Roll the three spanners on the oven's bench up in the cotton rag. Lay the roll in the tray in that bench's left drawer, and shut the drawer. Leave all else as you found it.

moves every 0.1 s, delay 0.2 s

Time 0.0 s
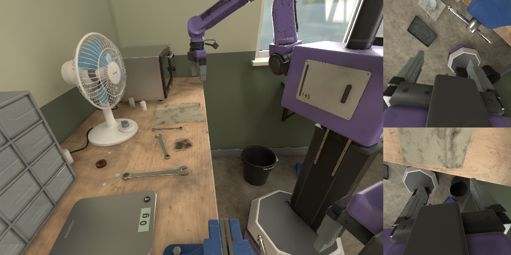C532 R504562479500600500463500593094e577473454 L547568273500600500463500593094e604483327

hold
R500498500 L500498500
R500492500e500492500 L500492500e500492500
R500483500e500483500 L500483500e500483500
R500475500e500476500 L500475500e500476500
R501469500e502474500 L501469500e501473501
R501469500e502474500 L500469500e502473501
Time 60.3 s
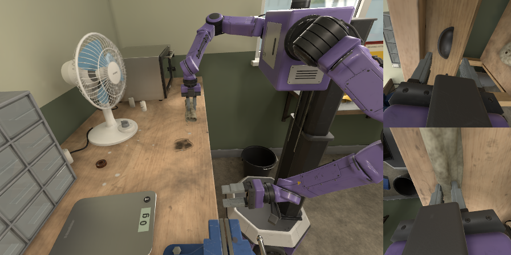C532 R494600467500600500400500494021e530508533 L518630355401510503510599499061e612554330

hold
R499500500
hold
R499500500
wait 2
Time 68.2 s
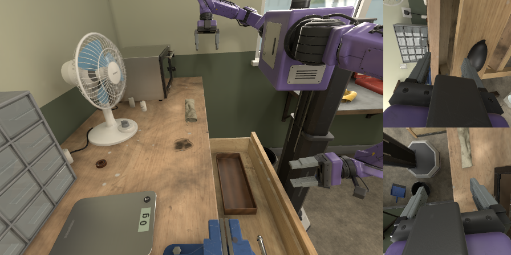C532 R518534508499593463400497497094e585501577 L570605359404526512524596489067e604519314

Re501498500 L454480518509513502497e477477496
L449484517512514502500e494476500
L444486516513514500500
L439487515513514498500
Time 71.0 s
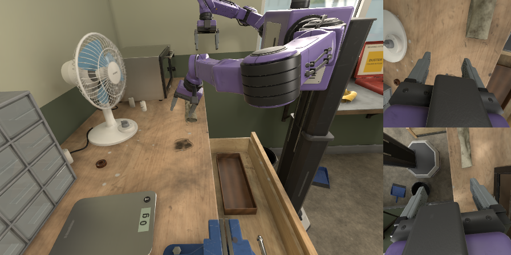C532 R518534508499593463400497497094e585501576 L483581430466591522594535498068e525519339

L512507564489494483500e463494583
L517508563490494482500e474498582
L523509562493495483500e484501576
Re499502500 L527509558495497484500e492505567
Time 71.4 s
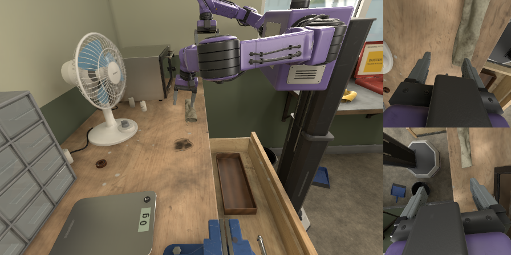C532 R518534508499593463400497497094e585501576 L486584452485599505599515503068e511516368

L522507540498498489500
L512504520
hold
hold
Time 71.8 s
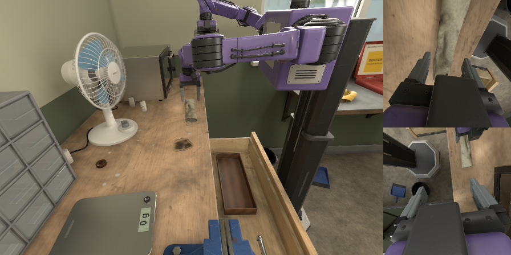C532 R518534509499593463400497497094e585501576 L494587468500600499600500506068e510518387

hold
hold
hold
L499513500500500500497
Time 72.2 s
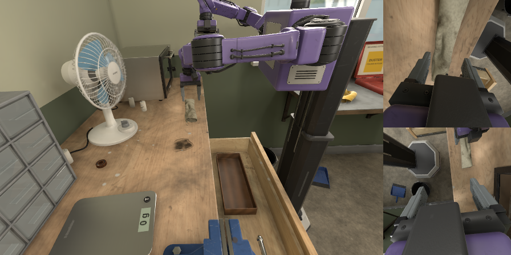C532 R518534508499593463400497497094e585501576 L494587468500600500600500506068e510518387

L497526499500500500496
L497533499e502521503
L497530499
L498525500
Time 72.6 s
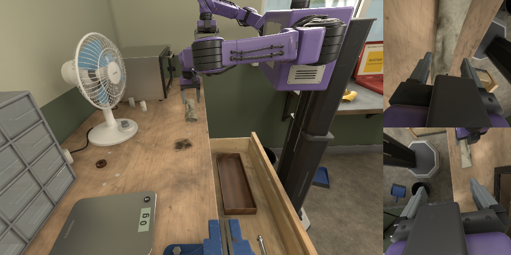C532 R518534508499593463400497497094e585501576 L493594468500600500600500506064e510521387

L499519500
L500512500
L500508500
hold
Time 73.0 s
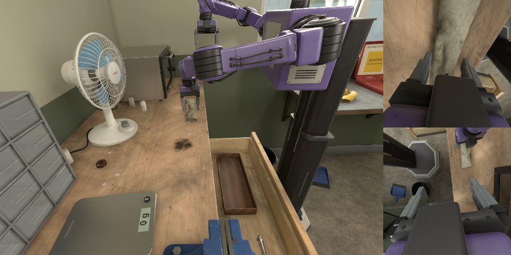C532 R518534508499593463400497497094e585501577 L493601468500600500600500506064e510526388

hold
hold
L501500500500500500460
L501500500500500500460
L500500500500500500460
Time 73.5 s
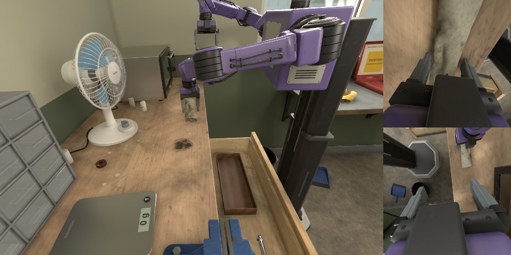C532 R518534508499593463400497497094e585501577 L493602468500600500600500506064e511526388

L500499500500500500490
L500499500500500500490
L500499500500500500490
L500500500500500500490
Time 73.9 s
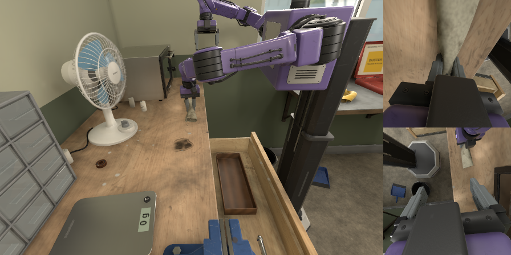C532 R518534508499593463400497497094e585501577 L493602468500600500600500506021e511526388

L500500500500500500490
L501500500500500500490
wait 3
L500493499
L500485498
L501473494e498486489
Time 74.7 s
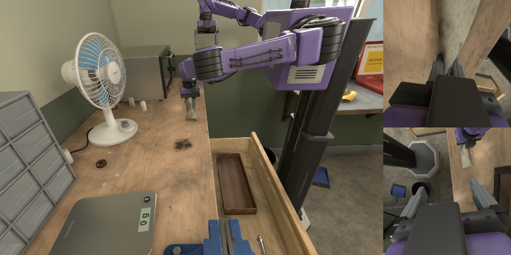C532 R518534508499593463400497497094e585501577 L493602468500600500600500506020e511526388

L503464490e498482484
L505460483e498478479
L506462476e500479473
L510468465500501498500
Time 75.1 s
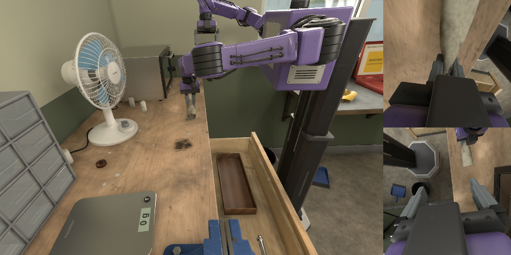C532 R518534508499593463400497497094e585501576 L493593466499600500600500506020e510520384

L513475456500502497500
L515483448500502496500e510490450
L516489444499502496500e514495448
L515493443499502496500
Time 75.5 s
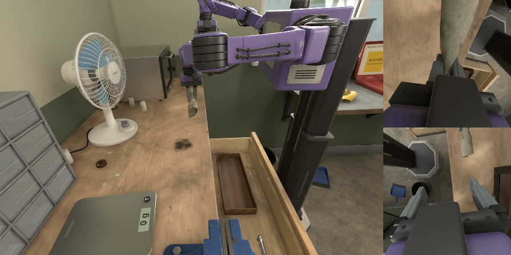C532 R518534508499593463400497497094e585501577 L497582453501600501600499504020e511514369

L514496442499502496500
L513499442500502496500
L513502442500502495500e530504450
L514504443500502496500e533506453
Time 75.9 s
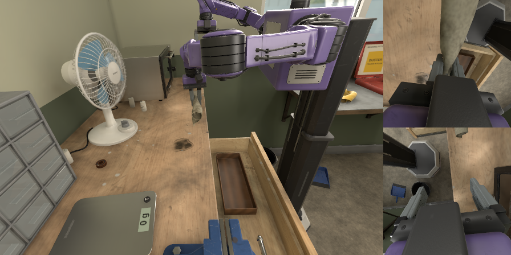C532 R518534508499593463400497497094e585501577 L501580433505600501600495502020e518513350

L515506443499503496500e536507456
L518507446499502497500
L520508450499502497500
L521507455
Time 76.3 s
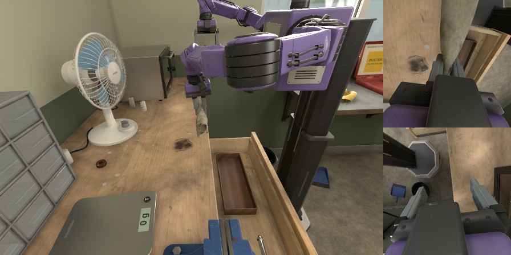C532 R518534508499593463400497497094e585501577 L505582413510600501600490499020e530515333

L520507460500501498500
L520508463
L521508464500501498500
L522509465
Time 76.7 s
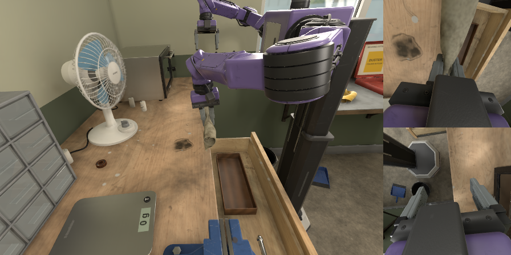C532 R518534508499593463400497497094e585501577 L512584398512599500599488498020e544516322

L522508468
L516505478499500499500
L508502489
hold
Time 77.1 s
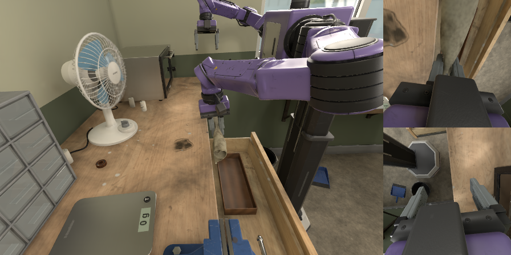C532 R518534508499593463400497497094e585501576 L519587385513599500599487497020e557517315

hold
hold
hold
hold
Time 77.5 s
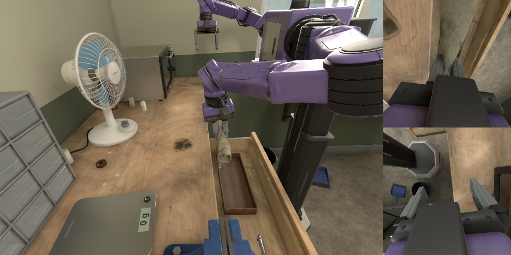C532 R518534508499593463400497497094e585501576 L520588384514599499599486497020e558517315

L507516496500500501500
L513534493500501502500
L517547491500501504500
L515550491501501506500
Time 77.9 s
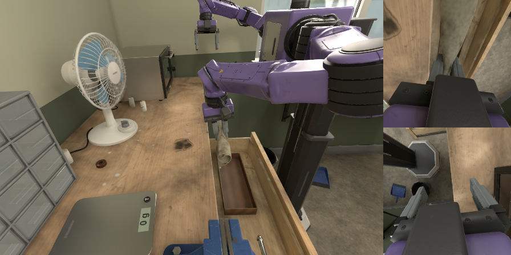C532 R518534508499593463400497497094e585501576 L521591383513599499599487497020e559518315

L511552494501500509500
L507553496500500512500
L504551498500500515500
L502547499500500517500
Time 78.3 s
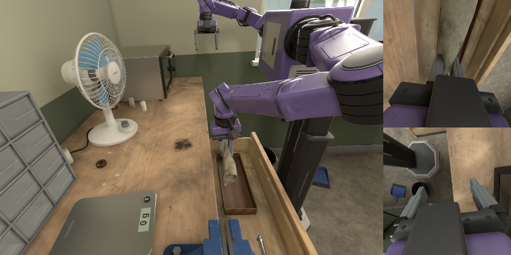C532 R518534508499593463400497497094e585501576 L526609380506600500600494497020e561520314

L501540499501500518500
L504532500501501517500e502512501
L509525500501501512500e501510501
L515522500500500505500e498511503
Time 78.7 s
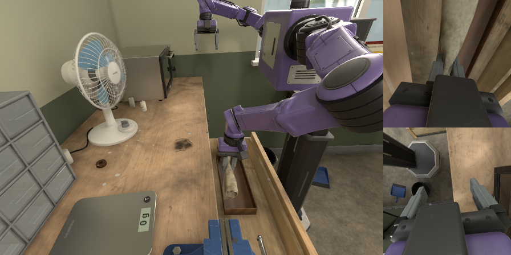C532 R518534508499593463400497497094e585501576 L527626380486599500599514497020e560524315

L517521500500500495500
L517522501500500488500
L513520500500500485500
L508517501500500486500
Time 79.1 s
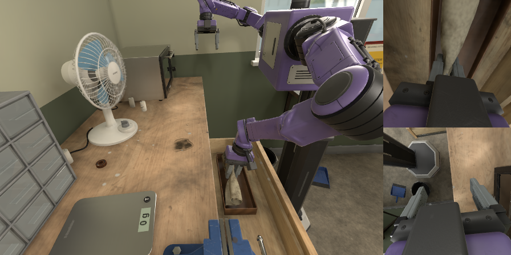C532 R518534508499593463400497497094e585501576 L532634379482598501598518496020e558528317

L504511501500500490500
hold
hold
hold
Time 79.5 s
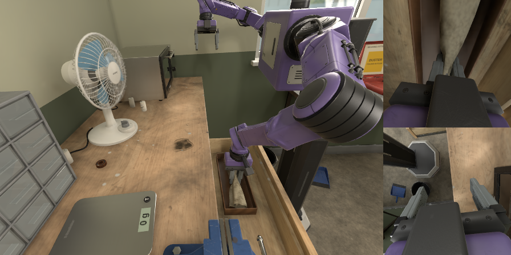C532 R518534508499593463400497497094e585501576 L534640380498600500600502496020e553530319

hold
hold
L500500500500500500525
hold
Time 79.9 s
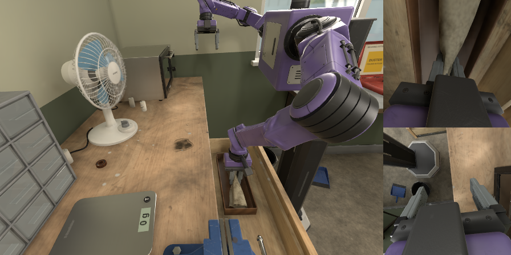C532 R518534508499593463400497497094e585501576 L534640380498600500600502496020e553530319

hold
hold
hold
hold
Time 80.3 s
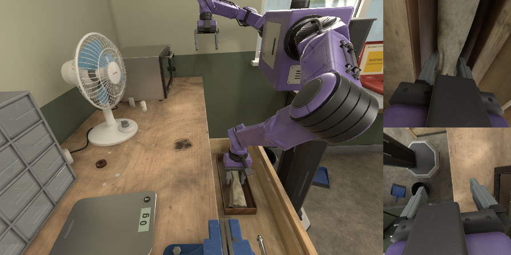C532 R518534508499593463400497497094e585501576 L534640380498600500600502496045e553530319

L500497500
L501486499
L501472498500500500503
L500463491501500499500
L500462481501500499493
L500468464502499497500
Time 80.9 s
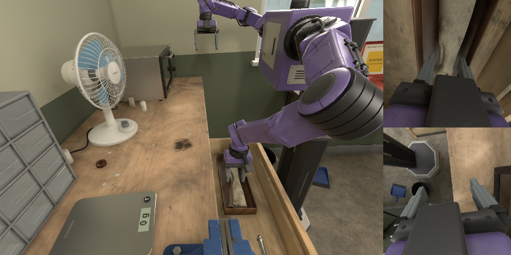C532 R518534508499593463400497497094e585501576 L534631378499600501600501496046e558526316

L501474451503499496496
L503478443504499495500
Re500500500 L507479442505500496496e561477499
L513477445506502499500
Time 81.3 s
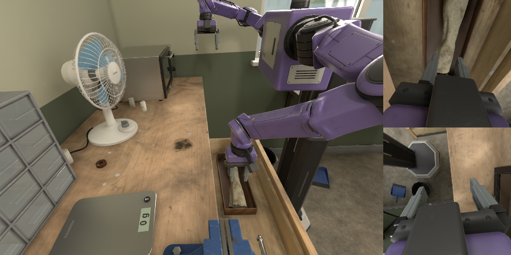C532 R518534508499593463400497497094e585501576 L534622364503600504600498497037e578517311

L520475448507503503495
L530475454508504505500
L539477461508504506493
L548482469507506506500
